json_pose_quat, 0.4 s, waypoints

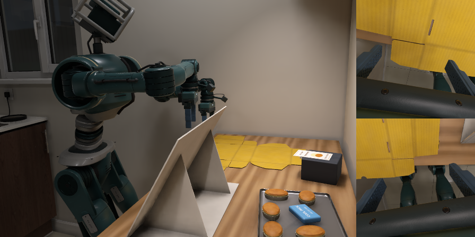R 393 -9 178, 0 0 -100, 0 -100 0, 110. L 428 339 80, 3 -7 -100, -20 -98 6, 110. Base. Camera 576 -1194 431, -19 96 -20, 98 19 -4
{"right": {"position": [0.393, -0.009, 0.178], "rotation": [0.000, -1.000, 0.000, 0.000], "gripper": 0.110}, "left": {"position": [0.428, 0.339, 0.080], "rotation": [0.034, 0.994, -0.098, 0.020], "gripper": 0.110}, "base": [0.000, 0.000, 0.000]}

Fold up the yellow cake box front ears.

{"left": {"position": [0.421, 0.344, 0.081], "rotation": [0.026, 0.996, -0.083, 0.003]}, "base": [0.000, 0.000, 0.001]}
